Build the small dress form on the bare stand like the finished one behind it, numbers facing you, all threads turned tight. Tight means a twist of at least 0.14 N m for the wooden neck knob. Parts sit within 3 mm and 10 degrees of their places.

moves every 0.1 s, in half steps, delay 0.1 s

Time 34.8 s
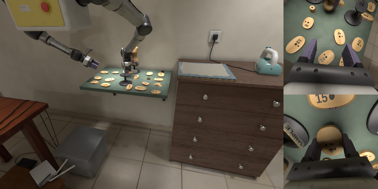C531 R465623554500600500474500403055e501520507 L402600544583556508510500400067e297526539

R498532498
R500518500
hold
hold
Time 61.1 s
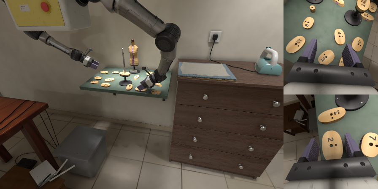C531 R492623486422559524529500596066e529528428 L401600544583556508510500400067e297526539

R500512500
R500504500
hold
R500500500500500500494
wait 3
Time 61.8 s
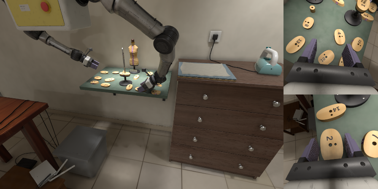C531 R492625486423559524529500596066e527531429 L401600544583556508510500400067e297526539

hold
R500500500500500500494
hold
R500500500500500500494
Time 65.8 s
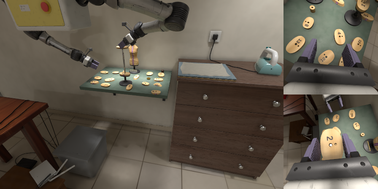C531 R461554518422559521525500597056e540507441 L401600544583556508510500400067e297526539

R500516500
R500510500
hold
hold
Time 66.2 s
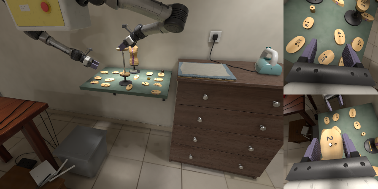C531 R460557518422559521525500597056e539509442 L401600544583556508510500400067e297526539

hold
R500520500
R500544500
R500568500
R500580500
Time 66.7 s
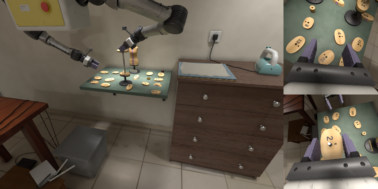C531 R460561518422559521525500597056e538511442 L401600544583556508510500400067e297526539

R500592500
R500596500
R500596500
R500594500
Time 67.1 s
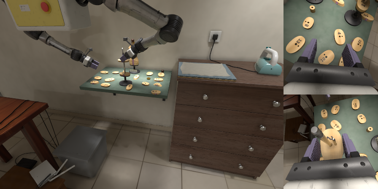C531 R460581518421558521525500597056e534521443 L401600544583556508510500400067e297526539

R502582500
R502566500
R502548500
R500532500500502498510
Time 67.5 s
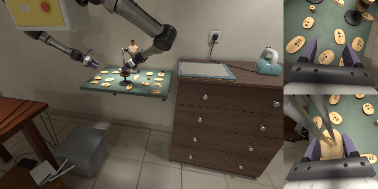C531 R461599518421558521525500597056e527531444 L401600544583556508510500400067e297526539

R500516500
R500504500500500500500
hold
hold
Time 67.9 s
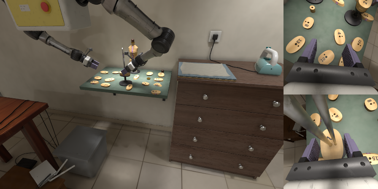C531 R460603518422559521526500597067e526534444 L401600544583556508510500400067e297526539

hold
R520488498500506500500
R542476494500512500500
R554470494500520500500
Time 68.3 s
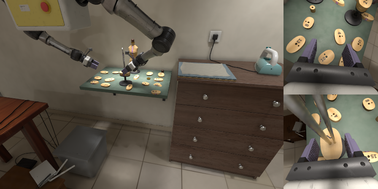C531 R463601518423559524529500596066e526533443 L401600544583556508510500400067e297526539

R554470502500530500505
R552476508500536500500e524462472
R554482514500536500500
R558490520500536500500
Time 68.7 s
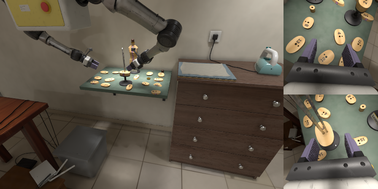C531 R475596518430559540550500587066e532525436 L401600544583556508510500400067e297526539

R564496526500536500500
R570502534500536500500
R576508540500536500500
R580514544500538500500
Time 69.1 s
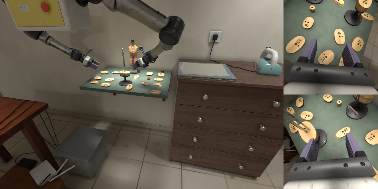C531 R490595524443559557571500570071e534521433 L401600544583556508510500400067e297526539

R580516546500538500500
R578516548500536500500
R576518550500536500500
R574518550500538500500
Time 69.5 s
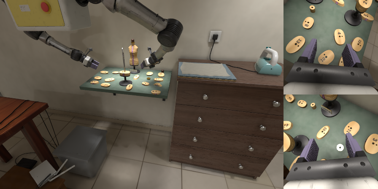C531 R507598534461559571588500548071e532524434 L401600544583556508510500400067e297526539

R572520546500538500500
R574522544500536498500
R574524542500536498500
R576526540500536498500
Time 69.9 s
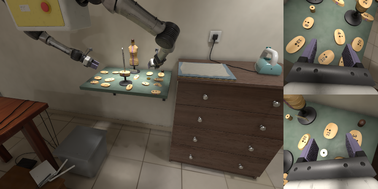C531 R523603544482559579597500522071e530527441 L401600544583556508510500400067e297526539

R574530536500536500500
R562530526500530500500
R546528518500524500500
R530524510500518498500
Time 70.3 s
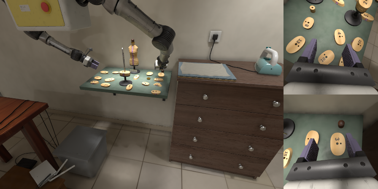C531 R538609551501559581600501499071e527532449 L401600544583556508510500400067e297526539

R516518506500512498500
R506510500500506500500
hold
hold
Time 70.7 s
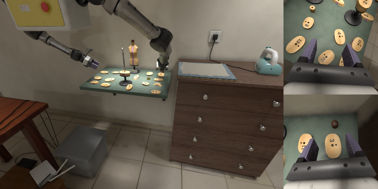C531 R541612552507559581600500491071e524535452 L401600544583556508510500400067e297526539

hold
R500518508
R500538514500500500495
R496552510
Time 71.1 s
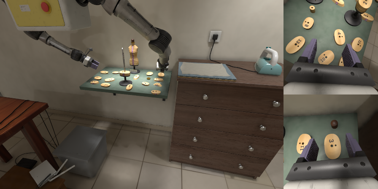C531 R542615553507559581600500491071e522537452 L402600544583556508510500400067e297526539

R498552502
R502540498
R502526498
R502510500
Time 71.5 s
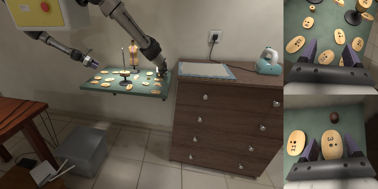C531 R541624554507559581600500491066e510548457 L401600544583556508510500400067e297526539

R500502500
R500500500
R500500500500500500494
hold
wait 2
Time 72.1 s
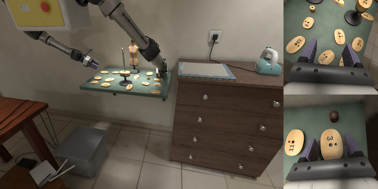C531 R541625554507559581600500491066e508549458 L401600544583556508510500400067e297526539

hold
R500500500500500500494
hold
R500500500500500500494
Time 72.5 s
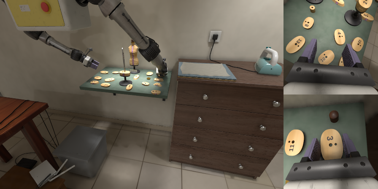C531 R541625554507559581600500491057e508549458 L401600544583556508510500400067e297526539

hold
hold
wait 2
R496476500500496500500
R490450498500490500500
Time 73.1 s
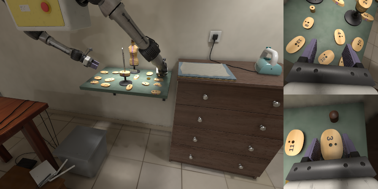C531 R541625554507559581600500491056e508549458 L401600544583556508510500400067e297526539

R482430490500482498500
R468418484500472500500
R456412478498466500500e572418460
R450412474498464500500e562420464
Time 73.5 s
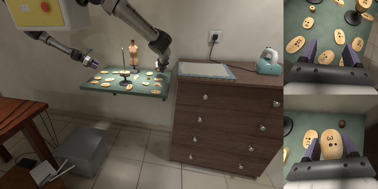C531 R536609551495559581600500507056e522537449 L401600544583556508510500400067e297526539

R448414470500464502500e550428464
R444416468500464502500
R442416464500464500500
R442416464500466500500
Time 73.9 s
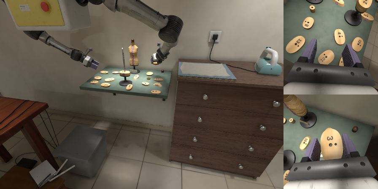C531 R524591545474560576595500532056e534521442 L401600544583556508510500400067e297526539

R442418462500466500500
R440418460500466502500
R440418460500466502500
R438420460500464500500
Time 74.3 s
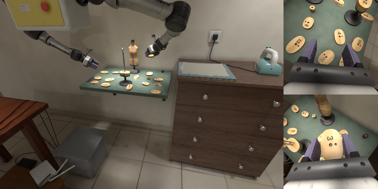C531 R511573536457560567584500554056e540507435 L401600544583556508510500400067e297526539

R438422462502464500500
R436426462502464500500
R430432464500462502500
R426440466500462502500
